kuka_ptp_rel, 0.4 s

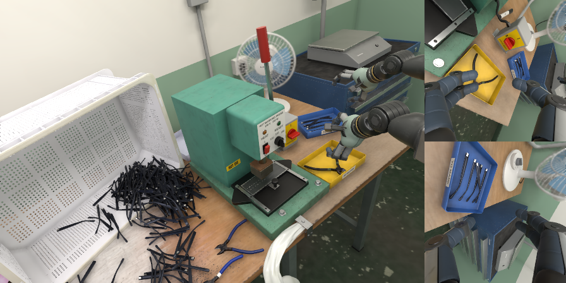R joints 11 87 147 0 -37 -14, 791 -308 940, 75 -14 -64, 66 12 75, 70, tips 0 -44 144, 12 43 145, -12 43 145. L joints -19 86 31 0 -41 153, 639 -32 928, 67 -23 -71, 44 -64 63, 55, tips 0 36 134, 12 -35 135, -12 -35 135. Torso joints 619. Camera 248 566 1450, 74 -36 -57, -54 -82 -19

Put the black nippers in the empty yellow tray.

R: GRIP(70.6)
L: PTP_REL {A1 -0.01, A2 -0.23, A3 -10.2, A4 0.13, A5 2.86, A6 -0.01}
